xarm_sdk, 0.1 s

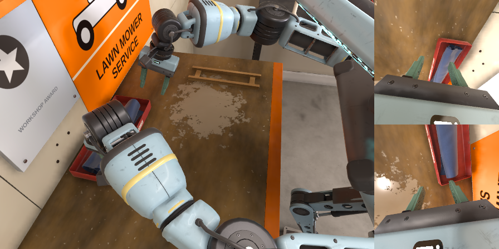R 722 -125 971, 28 18 -94, 96 2 28, 60. L 717 157 973, 28 -18 -94, 96 3 28, 60. Base. Camera 420 443 1518, 21 -61 -76, -96 -27 -5
right.set_servo_cartesian([722.1, -124.9, 971.4, 163.3, -9.5, 94.0])
right.set_gripper_position(467)
left.set_servo_cartesian([716.8, 156.6, 973.1, 163.4, 10.3, 88.5])
left.set_gripper_position(467)
base.move(0.0, 0.0, 0.0)

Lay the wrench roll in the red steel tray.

right.set_servo_cartesian([702.8, -126.7, 985.5, 168.7, -9.8, 93.0])
left.set_servo_cartesian([697.6, 159.3, 987.7, 168.8, 10.5, 89.5])
base.move(0.0, -0.1, 0.0)
